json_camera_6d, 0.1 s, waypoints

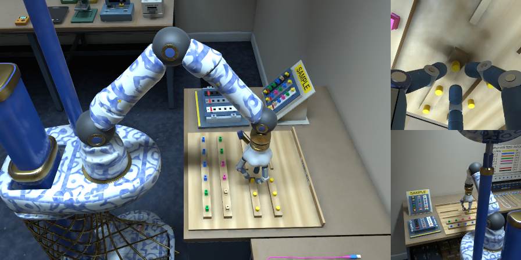R 195 150 1115, 1 71 71, 100 -3 1, 26, tips 0 -21 147, 18 11 147, -19 10 147. Base. Camera 962, -1 -70 -71
{"arm": {"position": [0.195, 0.150, 1.115], "rotation": [-0.026, -0.708, 0.705, 1.000, -0.028, 0.008], "gripper": 0.026, "thumb": [0.000, -0.021, 0.147], "index": [0.018, 0.011, 0.147], "middle": [-0.019, 0.010, 0.147]}, "base": [0.000, 0.000, 0.000]}

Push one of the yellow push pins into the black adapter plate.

{"arm": {"position": [0.195, 0.164, 1.132], "rotation": [-0.031, -0.707, 0.707, 1.000, -0.026, 0.017], "gripper": 0.026, "thumb": [0.000, -0.021, 0.147], "index": [0.018, 0.010, 0.146], "middle": [-0.019, 0.011, 0.146]}, "base": [0.000, 0.000, 0.000]}
